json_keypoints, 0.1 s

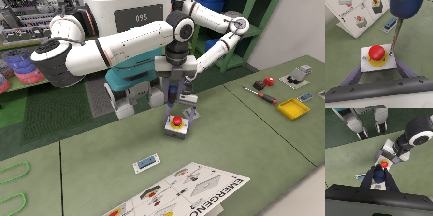R 409 -17 235, 0 0 -100, 46 89 0, 35. L 429 20 31, 40 -44 -81, -74 -67 0, 101. Base. Camera 723 -274 638, -54 37 -76, 53 84 3
{"right": {"points": [409.2, -17.5, 355.2, 396.7, -41.5, 235.2, 421.7, 6.9, 235.3]}, "left": {"points": [381.6, 72.8, 127.4, 384.2, -20.8, 30.9, 474.1, 60.5, 30.6]}, "base": [0.0, 0.0, 0.000]}

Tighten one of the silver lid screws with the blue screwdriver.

{"right": {"points": [410.5, -15.7, 355.2, 409.8, -26.5, 235.3, 410.0, -6.5, 235.2]}, "left": {"points": [381.5, 72.8, 127.6, 387.8, -17.3, 31.0, 470.2, 57.3, 30.8]}}
